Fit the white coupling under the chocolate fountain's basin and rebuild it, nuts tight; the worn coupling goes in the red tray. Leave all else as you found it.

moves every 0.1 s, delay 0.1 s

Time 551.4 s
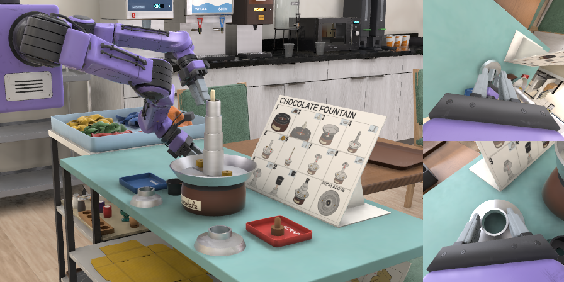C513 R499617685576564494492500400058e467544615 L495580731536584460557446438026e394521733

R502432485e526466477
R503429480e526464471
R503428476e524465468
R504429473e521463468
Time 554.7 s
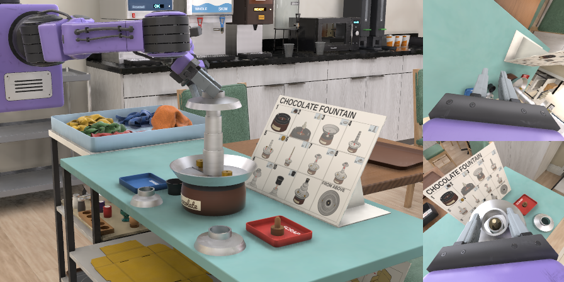C513 R505560628576564493492499400058e479518550 L495579731536584460557446438026e394521733

R499547500
R498537500
R499527500
R499519500
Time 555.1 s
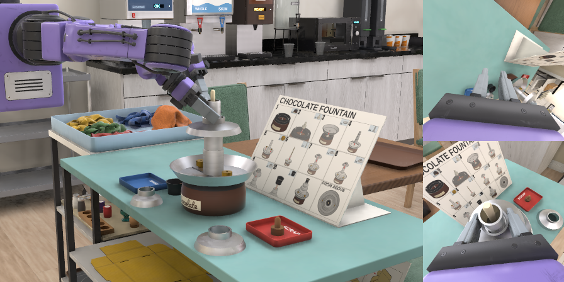C513 R505576628576564493492499400058e479523551 L495580731536584460557446438026e394522734

R499512500
R499508500
hold
R500502500
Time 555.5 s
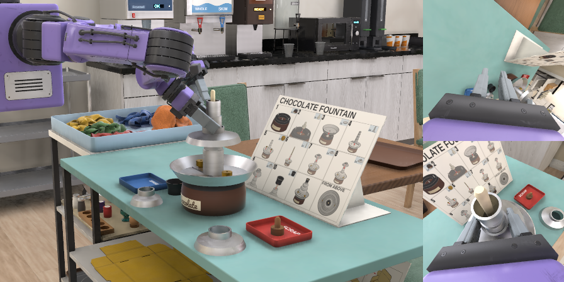C513 R505580628576564493492499400058e479524552 L495580731536584460557446438026e394522734

R500500500
hold
hold
R499503500
R499508500
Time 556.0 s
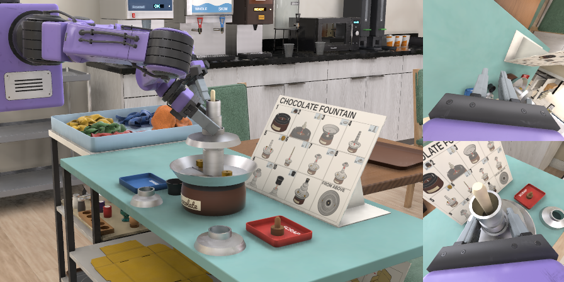C513 R505580628576564494492500400058e480524552 L495579731536584460557446438026e394522734

R499516500
R500522500
R500522500e500511503
R500519500
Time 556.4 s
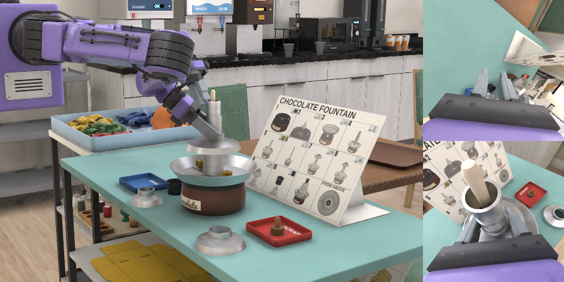C513 R505587628576564493492499400058e480526553 L495579731536584460557446438026e394522734

R500513500
R499509500
hold
hold
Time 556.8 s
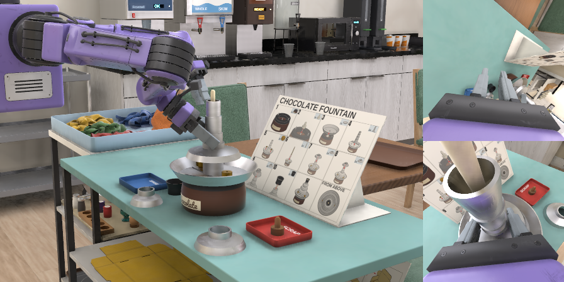C513 R505590628577564494492500400058e480528554 L495579731536584460557446438026e394522734

hold
R500500500
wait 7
R500500500500500500524
hold
